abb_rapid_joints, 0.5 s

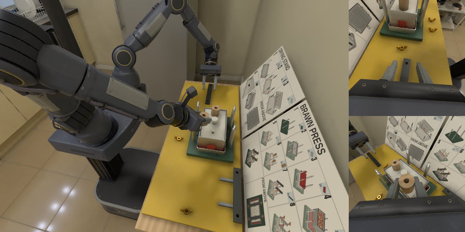R joints 13 24 17 122 87 16 42, 486 -69 199, 52 63 -58, 78 -63 0, 34. L joints 24 44 -12 86 39 70 40, 479 280 86, 8 -77 -63, -100 -10 0, 47. Torso joints 542. Base. Camera 514 -540 665, -20 69 -70, 97 24 -5
T_ROB_R: MoveAbsJ [12.9,23.6,17.4,122.4,86.6,16.1,42.4], vmax, fine, tool0;
T_ROB_R: g_MoveTo 34.1;
T_ROB_L: MoveAbsJ [23.8,44.2,-12.4,86.4,38.9,70.2,40.4], vmax, fine, tool0;
T_ROB_L: g_MoveTo 47.4;
Set_torso [541.5];
Set_base [0.0,0.0,0.0];

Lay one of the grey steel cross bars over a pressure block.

T_ROB_R: MoveAbsJ [11.5,35.2,16.4,115.5,102.3,14.8,24.0], vmax, fine, tool0;
T_ROB_R: g_MoveTo 1.4;
T_ROB_L: MoveAbsJ [28.9,50.6,-13.7,73.5,34.2,79.7,37.7], vmax, fine, tool0;
